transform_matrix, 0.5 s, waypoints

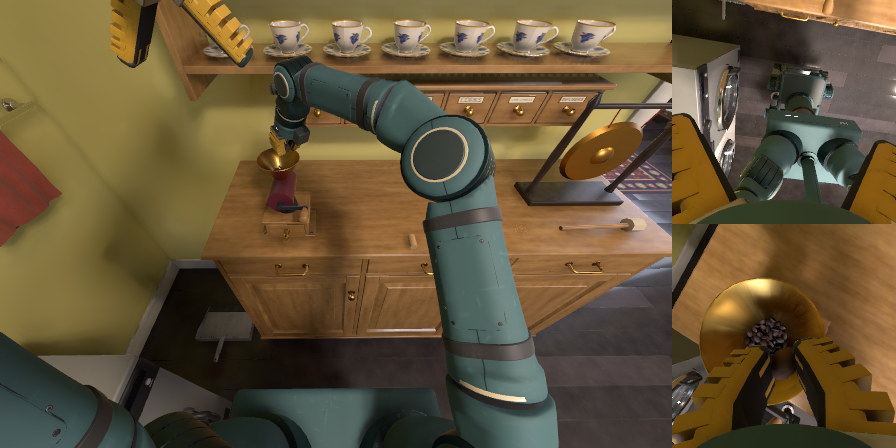R 682 122 299, 32 27 -91, 64 -77 0, 15. L 434 168 558, 0 0 -100, 0 -100 0, 87. Camera 89 -1 657, 67 -1 -75, -1 -100 0
right matrix: 0.697 0.642 0.319 0.682 0.583 -0.767 0.268 0.122 0.417 -0.001 -0.909 0.299; gripper: 0.015
left matrix: 1.000 0.000 0.000 0.434 0.000 -1.000 0.001 0.168 0.000 -0.001 -1.000 0.558; gripper: 0.087

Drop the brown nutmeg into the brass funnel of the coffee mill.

right matrix: 0.696 0.641 0.323 0.683 0.582 -0.767 0.270 0.152 0.421 0.000 -0.907 0.267; gripper: 0.011
